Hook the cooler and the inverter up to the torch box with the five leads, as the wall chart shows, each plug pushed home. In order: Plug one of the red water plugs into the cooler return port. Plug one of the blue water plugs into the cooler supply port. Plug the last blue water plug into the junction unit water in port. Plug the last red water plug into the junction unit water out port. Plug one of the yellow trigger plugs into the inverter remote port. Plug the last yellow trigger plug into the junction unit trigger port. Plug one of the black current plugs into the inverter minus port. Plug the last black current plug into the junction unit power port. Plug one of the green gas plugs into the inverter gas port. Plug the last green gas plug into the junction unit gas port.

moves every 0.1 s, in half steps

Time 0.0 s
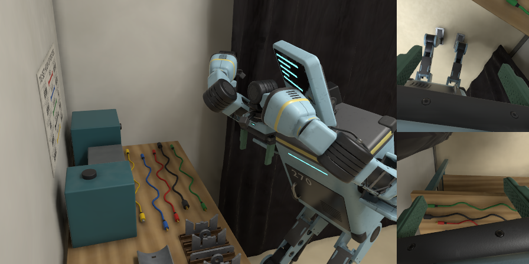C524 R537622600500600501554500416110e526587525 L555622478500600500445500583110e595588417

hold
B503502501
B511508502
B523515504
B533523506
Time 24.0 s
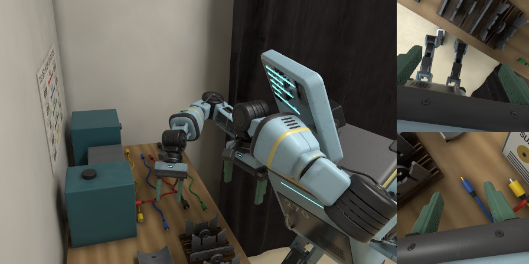C524 R483665471493578438401500511059e522613573 L538622426500600500440500580110e582588367

hold
hold
R498518491501502499493
R494538481501506499483
R490560471500508500500
R490570468500508500500
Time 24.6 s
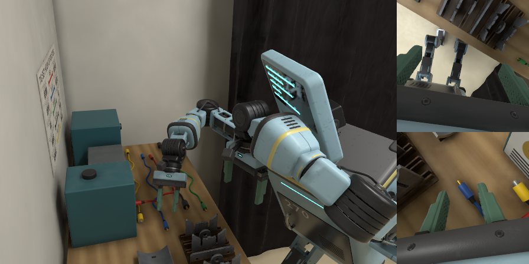C524 R482674466491579439401500515042e517621571 L538622426500600500440500580110e582588367

R494570476
R496556487
R499538496501498501500
R500520500499494501496
R501508501499490501500
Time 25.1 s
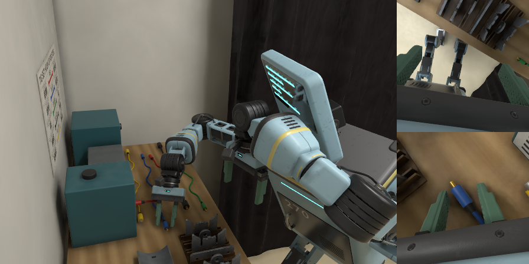C524 R481685464492579439401500513037e514636569 L538622426500600500441500580110e582588367

R500502503500488500494
R500500503500486500500
R501500501500486500497
R501500501500488500500
R499498501499488499500
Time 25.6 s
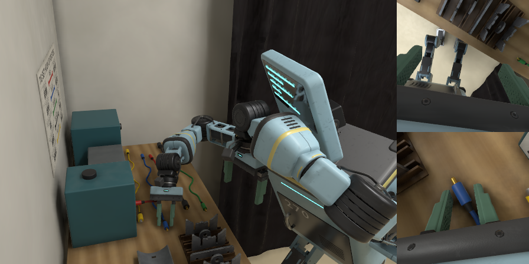C524 R481685464499579439400500502032e514638568 L538622426500600500441500580110e582588367

R499498501499486499500
R500500503500486500495
R500500503500488500500
R500500503500490500500
R500500500500494500500
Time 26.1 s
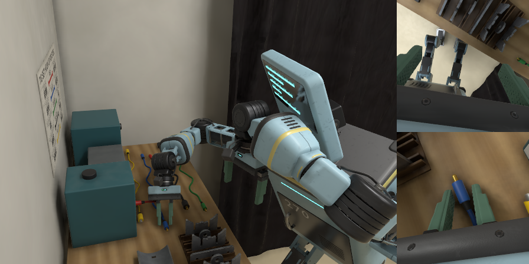C524 R481685465505579439400500491027e513641567 L538622426500600500440500580110e582588367

hold
hold
R500500500499498499473
hold
R500502500500500500500
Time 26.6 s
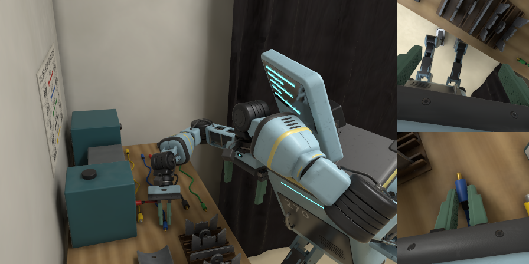C524 R481685465506579439400500490015e513641567 L538622426500600500440500580110e582588367

hold
R500502500
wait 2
R500480500
R497456500501502499500
R493428498500514500500
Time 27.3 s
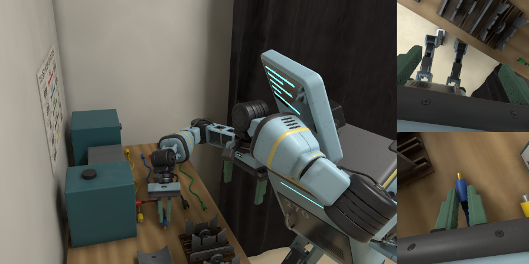C524 R481680465506579439400500491014e513641567 L538622426500600500440500580110e582588367

R492414497501528501500
R487426498501542501500
R483452499501550501500
R483468499500554500500
R483476499503556500500
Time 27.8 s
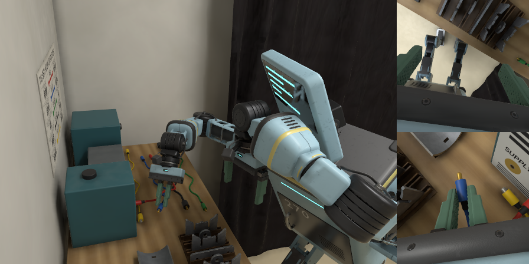C524 R477664465482579441404500529014e514633568 L538622426500600500440500580110e582588367

R482484500503556500500
R483490502501558501500
R484498503501558501500
R484502503501558501500
R484510503501556501500
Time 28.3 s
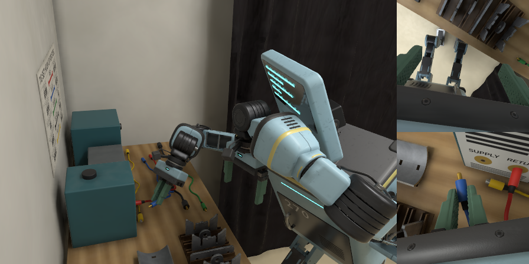C524 R473662465455579458431500573014e507647560 L538622426500600500441500580110e582588367

R487516504501556501500
R487524504500554500500
R486530502501548499500
R484538501503532500500
R485540498501514501500
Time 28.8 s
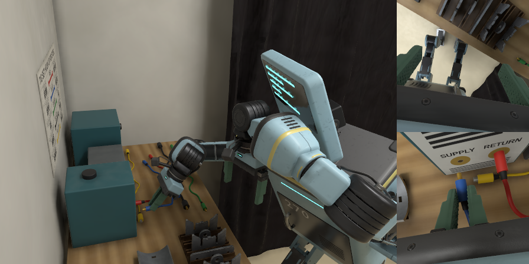C524 R469668466442579481469500595014e501658547 L538622426500600500440500580110e582588367

R486526496500504500500
R486510496
hold
hold
hold
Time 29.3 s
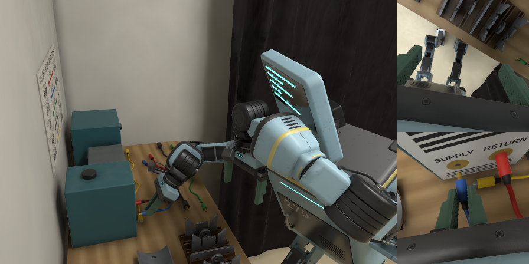C524 R466672465441579482470500595014e501659546 L538622426500600500441500580110e582588367

hold
hold
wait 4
R493498498500500503500
R486498496498502504500
R485498495498502504500
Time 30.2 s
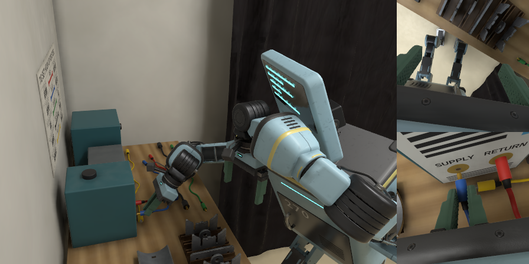C524 R465672465440578482471500596014e501659546 L538622426500600500440500580110e582588367

R486500496
R489502497
R489502497
R478502493
R467500490
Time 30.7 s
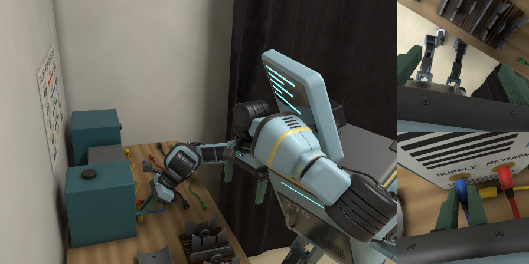C524 R462672464440578482470499596014e501660545 L539622427500600500441500580110e582588367

R471500491
R479500495
R494502500
R504502502
R506502503
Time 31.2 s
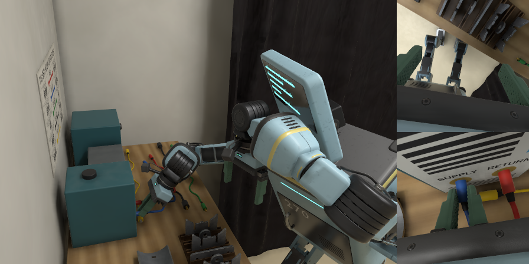C524 R461672463439577482471500596014e501660544 L538622426500600500440500580110e582588367

hold
hold
R503500500500500497513
R500498500
R508480503
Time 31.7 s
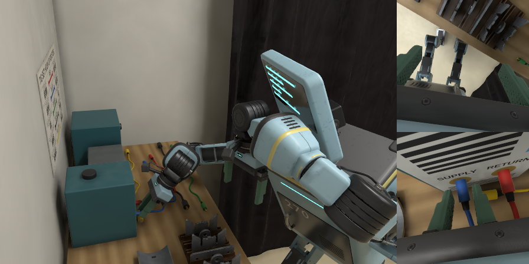C524 R461671464440578481471500596027e501660544 L538622426500600500441500580110e582588367

R515458511500502500510
R518442541501512501500e496456522
R513440577503526500517e506434548
R501458609501540499500e525434569
R488482627500546497518e547432587
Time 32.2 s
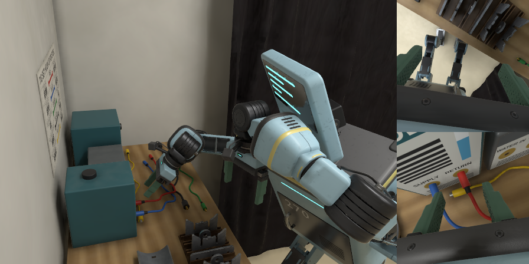C524 R463659482437578495492500600061e502648553 L538622426500600500441500580110e582588367

R482496632501550499500e559418592
R480498634501550499511e571388584
R483502634501550499500
R485504632500550500505
R486508631500550500500
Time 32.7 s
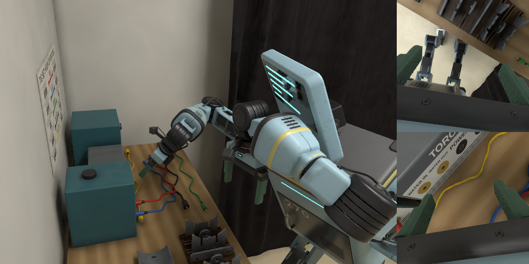C524 R458659518442578523537500593085e521619574 L538622426500600500440500580110e582588367

R486508631501550499500
R486512631501550499500
R486516631500550500500e536470510
R488516627500548500500
R488516616500546500500
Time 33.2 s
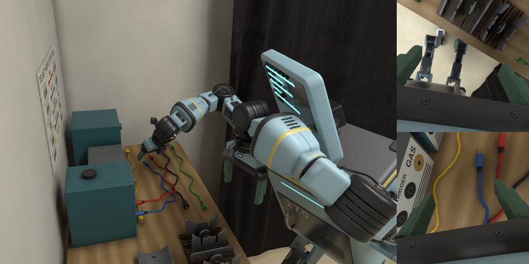C524 R455663552459579546574500567085e533605577 L538622426500600500440500580110e582588367

R491512589501536499500
R495510561501524499500
R497504530
hold
R500500500500500500500
hold
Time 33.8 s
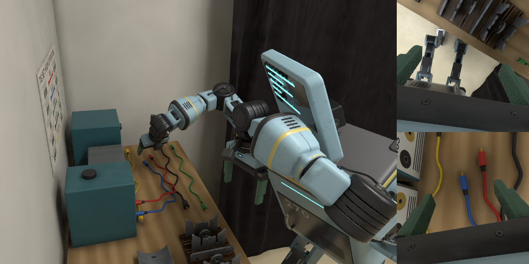C524 R454665563466579551583500555085e534604577 L538622426500600500440500580110e582588367

R499504501500500500479
R494516508
R488532516500500500460
R482546522500500500472
R479554524500500500478
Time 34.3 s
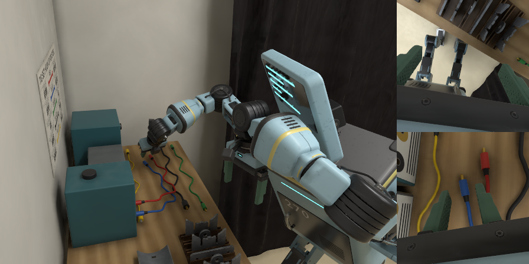C524 R451673567466579551583500555029e532606577 L538622426500600500441500580110e582588367

R482558522
R488560516
R495550510
R500534503
R500518500
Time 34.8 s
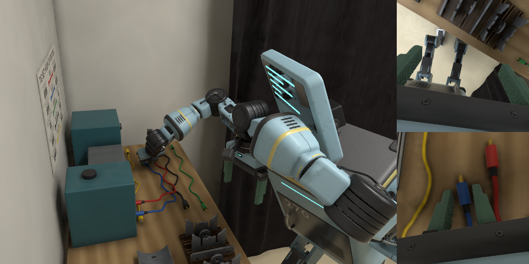C524 R448685570466579551583500555028e529611576 L538622426500600500441500580110e582588367

hold
hold
R500500500500500500472
hold
hold
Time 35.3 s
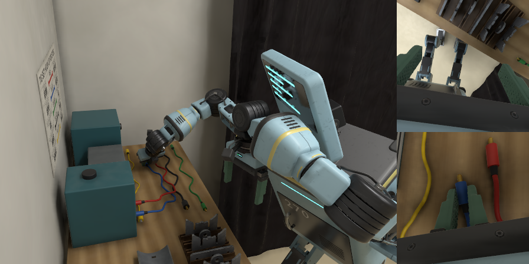C524 R448685570466579551583500555015e528611576 L538622426500600500440500580110e582588367

hold
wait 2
R500476500
R500448494500496500500
R503422470500482500500e528474507
R504412442500468500500
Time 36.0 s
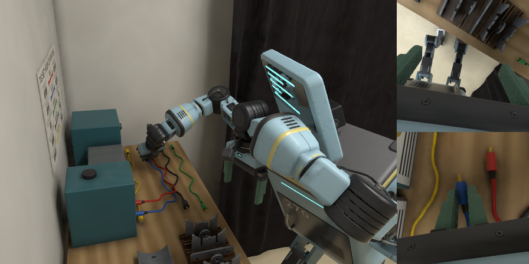C524 R449676568463579550580500560015e532607577 L538622426500600500440500580110e582588367

R507426415499454501500
R511450399499444499500
R513468392499440499500
R513478392497440500500
R516488389497438500500
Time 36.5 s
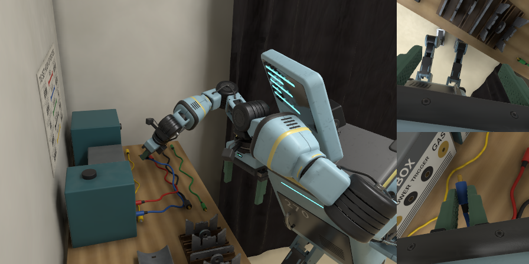C524 R452662542444579526542500591015e538602578 L538622426500600500440500580110e582588367

R517496390499438499500
R517506388499438499500
R517514388497440500500
R517524390497440500500
R515530403499446499500
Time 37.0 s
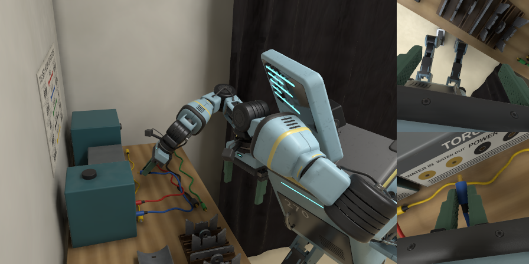C524 R456664512439579492487499599015e534606578 L538622426500600500440500580110e582588367

R505538434499464499500
R493542466497484500500
R485530486
R485510495500500500500
hold
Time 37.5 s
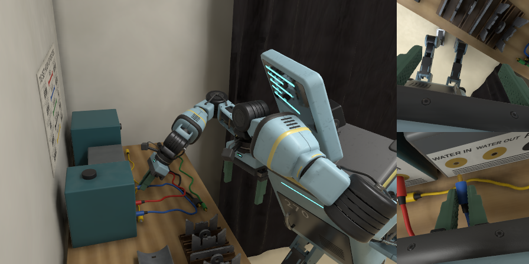C524 R455672502441579481470500595015e527613576 L538622427500600500441500580110e582588367

hold
R500500500
hold
R497500500
R490500495500500503500
R482502492498500504500
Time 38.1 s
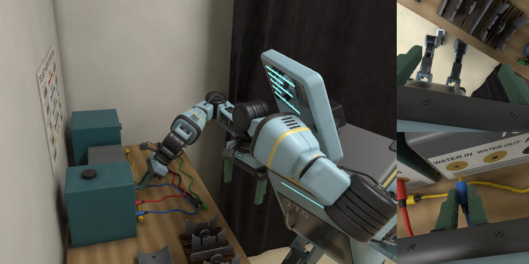C524 R454672501441578482470500595015e526614576 L538622426500600500440500580110e582588367

R482502492498500504500
R486502494
R489502497
R489502497
R478502493
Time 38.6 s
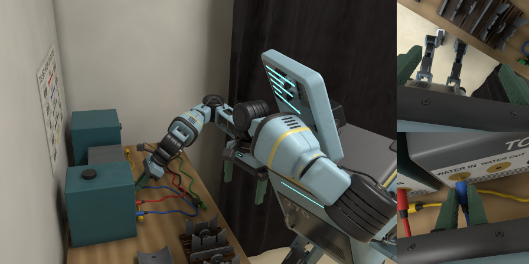C524 R450672500439577481470500595015e524617575 L538622427500600500441500580110e582588367

R467500490
R471500491
R482502495
R493502498
R503502500
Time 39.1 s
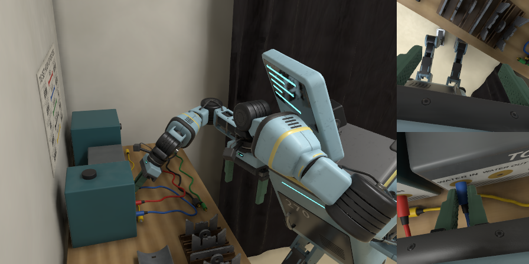C524 R448672500440578482470500595015e522620574 L539622427500600500441500580110e582588367

R504502502
hold
hold
R501500499499500499512
R499498499
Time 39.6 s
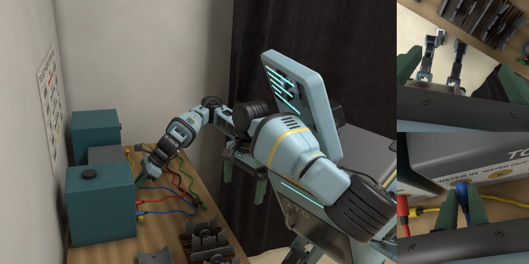C524 R448672499439577481470500595023e522618574 L538622426500600500440500580110e582588367

R504480502
R515460508500502500511
R525442534501514501500e536468516
R528438561501528499516e550456520
R521456586501542499500
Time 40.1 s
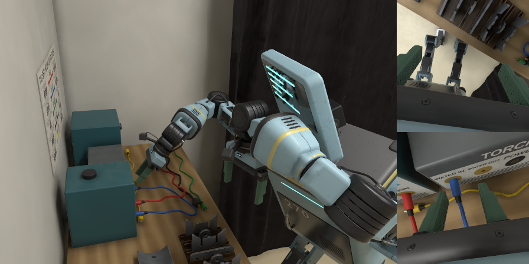C524 R453661506438577487480500598052e530612577 L538622426500600500441500580110e582588367

R513482598501552499517
R507494604501556499500
R507498604501558499511
R510500604501558499500
R510504604501556499505
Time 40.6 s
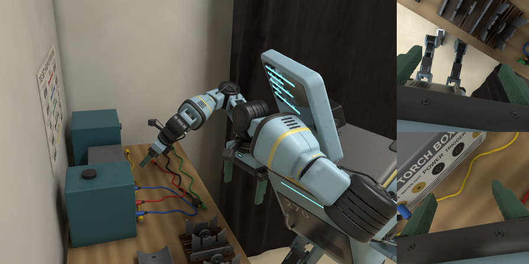C524 R456659534440578519530500595079e540602579 L538622426500600500440500580110e582588367

R512506603501556499500
R512510603501556499500
R515514603501558499500
R515516600501556499500
R515516597500554500500
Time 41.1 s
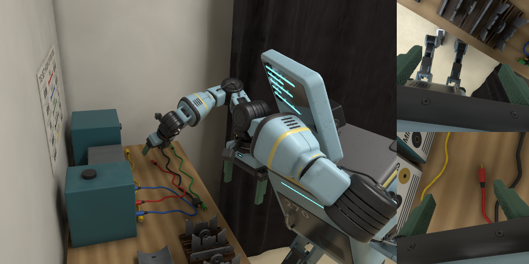C524 R459662561458579545574500567084e543599579 L538622426500600500440500580110e582588367

R514516590500550500500
R512512570501540499500e493508501
R508508544501526499500
R503504521500514500500
R501502507
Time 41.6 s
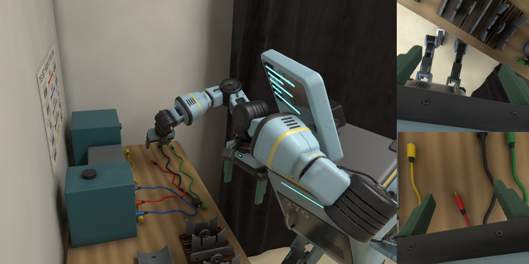C524 R461665578475579556591500541084e542600579 L538622426500600500440500580110e582588367

hold
hold
R496512496501492499487
R492524491500486500468
R492532488500484500500
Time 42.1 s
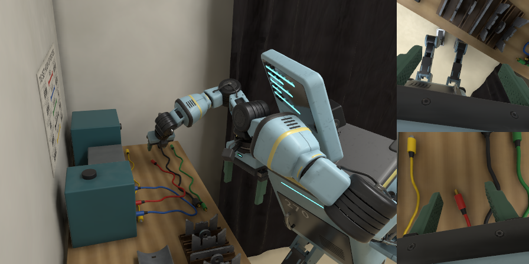C524 R460668576472579554589500546054e541600579 L538622426500600500440500580110e582588367

R491534487501482501472
R491538487500480500500
R491540487500480500490
R492548494500486500500
R492554500500492500500
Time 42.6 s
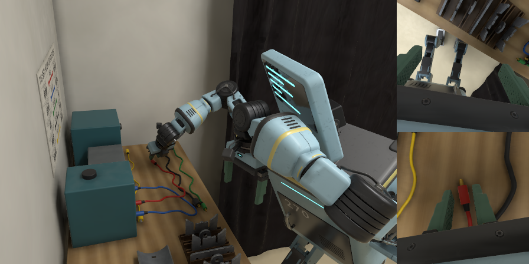C524 R458680574464579550580499560028e539602579 L538622426500600500441500580110e582588367

R494546503
R501532501
R503518500
hold
hold
R500502500500500500472
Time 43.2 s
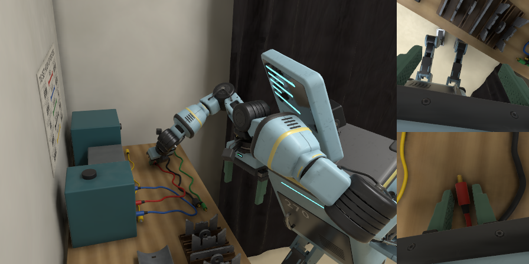C524 R458685574463578550580500560028e537605579 L538622426500600500441500580110e582588367

hold
hold
R501502501
hold
hold
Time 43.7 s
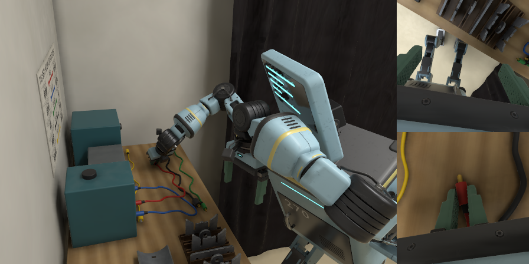C524 R458685574463578550580500560015e537605579 L538622426500600500440500580110e582588367

R500480500
R499452496499496499500
R497422476499484499500e532476503
R494410452500470500500e537476505
R492424429500456500500
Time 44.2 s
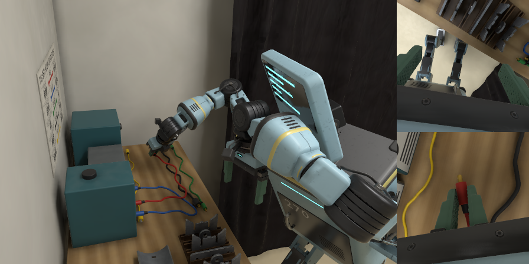C524 R457669567456578543570500572015e543600579 L538622426500600500441500580110e582588367

R492448413499446499500
R489466405497442500500
R491476403497442500500
R494486403497440500500
R495496402497440500500
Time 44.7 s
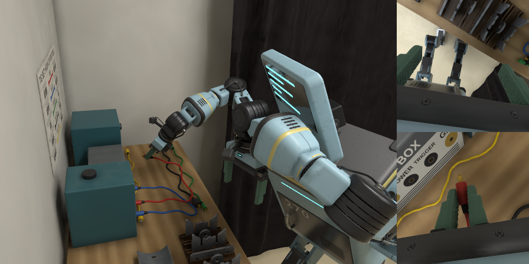C524 R455662541440579514523500597015e546599580 L538622426500600500441500580110e582588367

R495506402497440500500
R496516404499442499500
R496524406500444500500
R495532413497448500500
R490538441497466500500
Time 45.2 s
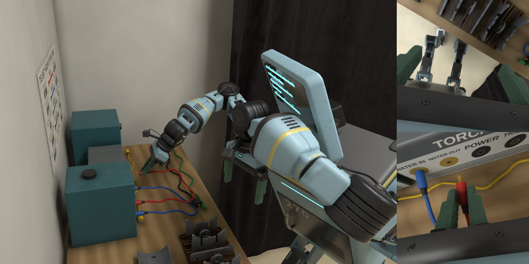C524 R454667517441579484473500596015e539604579 L538622426500600500440500580110e582588367

R486540472500486500500
R485528489500496500500
R488512495
R493500498
hold
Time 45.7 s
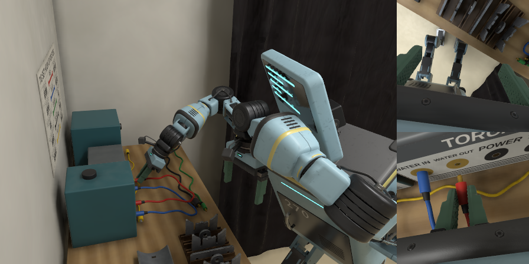C524 R451672514441579481470500595015e534608579 L538622426500600500441500580110e582588367

hold
R500500500
R497500500
R489500497500500503500
R481500493497500506500
R481500493
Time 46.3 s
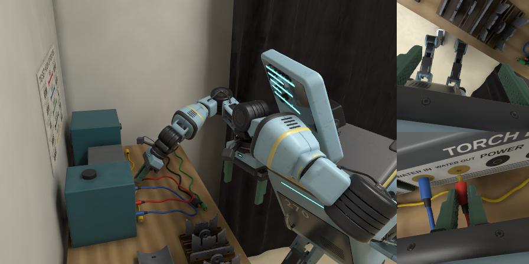C524 R448672514440577480470500595015e533609578 L538622426500600500440500580110e582588367

R485500495
R489500497501500501500
R489502497
R479502492
R468500488
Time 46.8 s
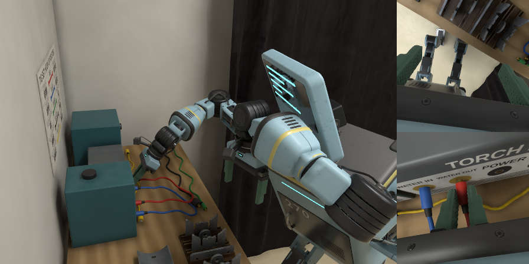C524 R445672513440577481470499595015e530612578 L539622427500600500441500580110e582588367

R472500490
R482500495
R494500500
R504500502
R507500502
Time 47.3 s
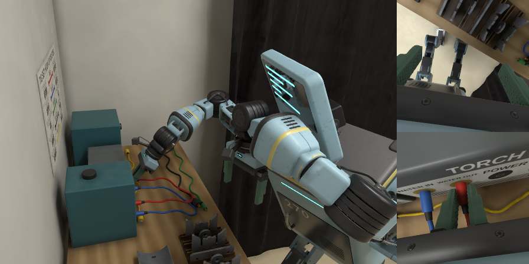C524 R444672512439577481470500595015e529613577 L538622426500600500440500580110e582588367

R506500500
hold
hold
R501500499499500499512
R501496499
R507480502
